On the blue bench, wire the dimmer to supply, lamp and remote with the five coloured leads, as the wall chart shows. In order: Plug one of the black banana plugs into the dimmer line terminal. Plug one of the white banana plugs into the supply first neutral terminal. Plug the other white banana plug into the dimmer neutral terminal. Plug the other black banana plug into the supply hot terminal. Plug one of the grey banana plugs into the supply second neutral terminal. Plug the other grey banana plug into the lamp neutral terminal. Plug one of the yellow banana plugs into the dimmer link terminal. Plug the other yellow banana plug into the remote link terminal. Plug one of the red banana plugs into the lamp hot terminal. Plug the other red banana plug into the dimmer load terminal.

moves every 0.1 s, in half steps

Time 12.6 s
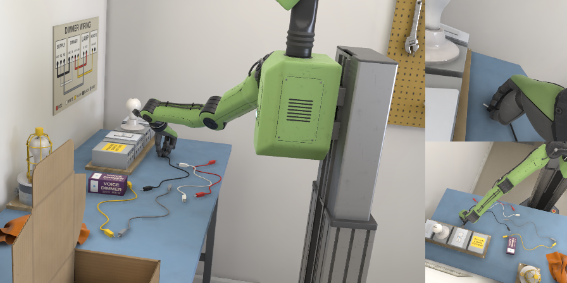C517 R466670750491599507562500579006t515537624i523558625m506558625r490540564e513608681

Rt503526489m499487494r500500497
hold
Rr500500497
hold
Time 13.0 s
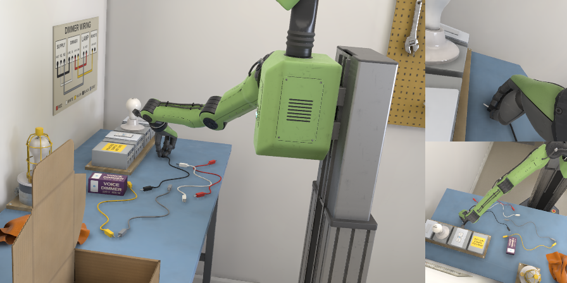C517 R466670750491599507561500579006t515537624i523558625m505557625r490540560e513608681

Rr500501497
hold
R500500500500500500500
Rr500501498
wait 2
R497490501r500502499
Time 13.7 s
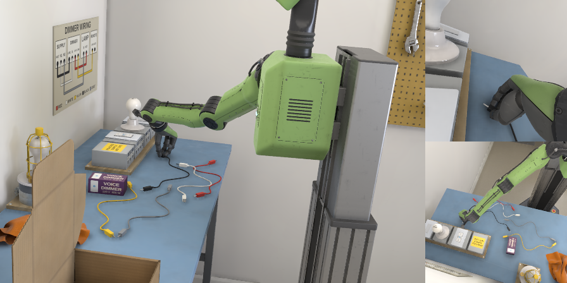C517 R466670750491599507561500579006t515537624i523558625m505557625r490542556e513608681

R497474501501500498500
R497452497504498495500
R501438487508494492500
R504442469515482491500
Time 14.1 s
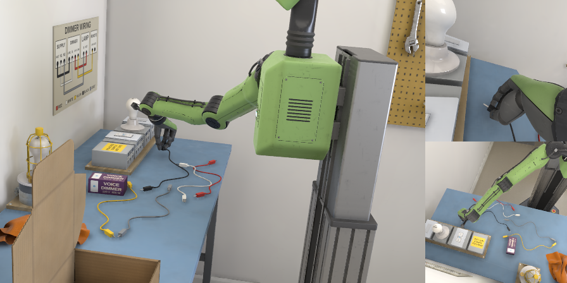C517 R465660749494599509560496580006t515537624i523558625m505557625r490544555e516608683

R509456454522470490500
R512472440524458490500
R513486432523448492500
R512498436516448492500
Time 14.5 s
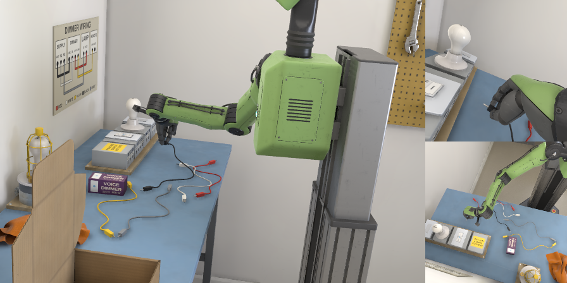C517 R468653738495597525533478592006t515537624i523558625m505557625r490544555e535613687

R507506447509456493500
R503508462505468493500
R501506477503480497500
R501504487501490498500
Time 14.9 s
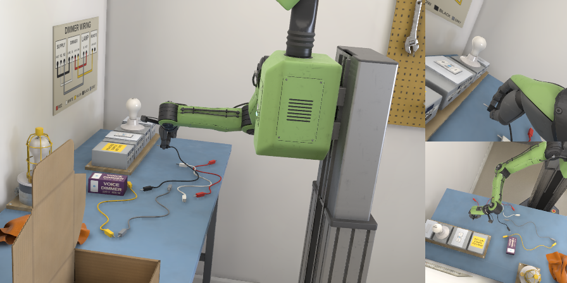C517 R469654729493595529508471595006t515537624i523558625m505557625r490544555e546612689

hold
hold
hold
R498500499
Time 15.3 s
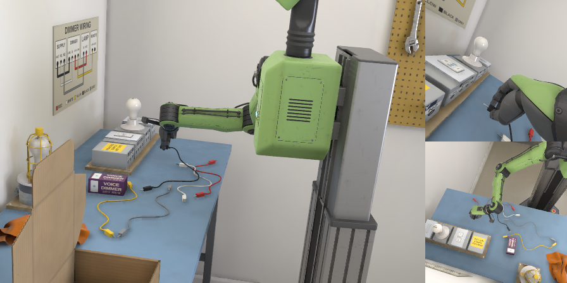C517 R469654729493595529507471596006t515537624i523558625m505557625r490544555e546612689

hold
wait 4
Rt502525489i498486494
hold
hold
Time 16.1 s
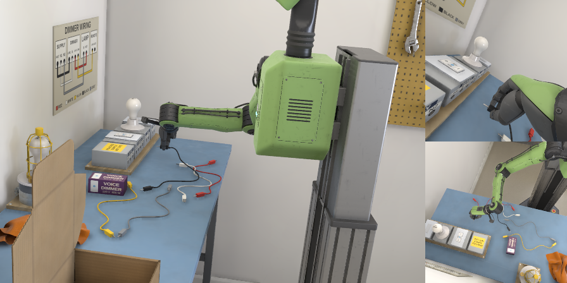C517 R469654729493595529507472596006t514537624i523558625m505558625r490544555e546612689

hold
R493502501499500502500
R481504503495500502500
R465506505491500501500
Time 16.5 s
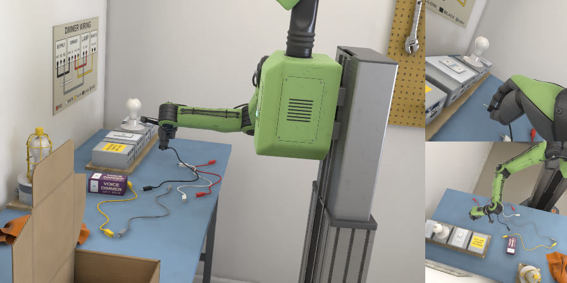C517 R467655729492596527507473596006t514536624i523558625m505558625r490544555e544613688

R452510506488500502500
R450524505486500503500
R454532507486500503500
R463528506488498502500
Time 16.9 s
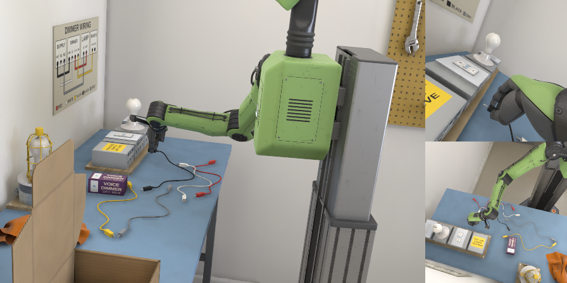C517 R457660730491598517507483598006t514536624i523558625m505558625r490544555e533617683

R474518504493498501500
R480508502495500502500
R481500503495500502500
R484498502
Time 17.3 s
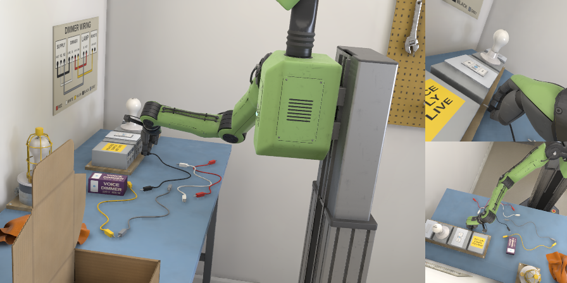C517 R452662731490599512507488599006t514536624i523558625m505558625r490544555e527618680

R485500500497500501500
R489500500497500501500
R493498501
hold
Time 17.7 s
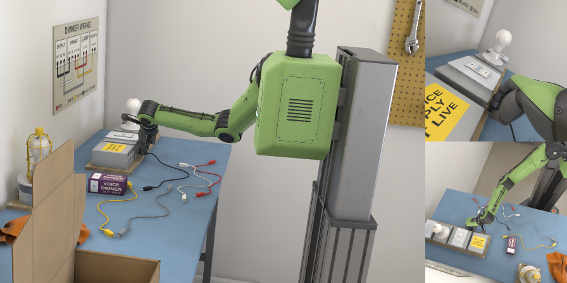C517 R449662731489599510507490599006t513536624i523558625m505558625r490544555e525618679

R497500501500500500500
R498500499
Rt505526489i498487495m500487493
hold
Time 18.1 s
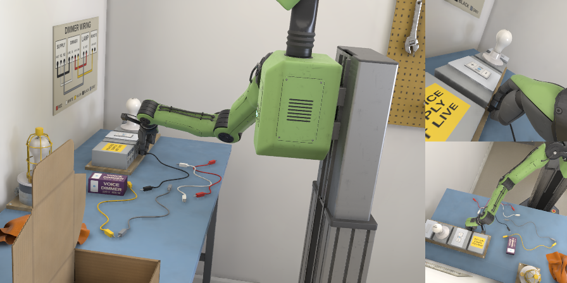C517 R449662731490599510507490599006t514536624i524558625m505558625r490544555e524618679

R496498498
R494498500
R491500501497500501500
R487500499
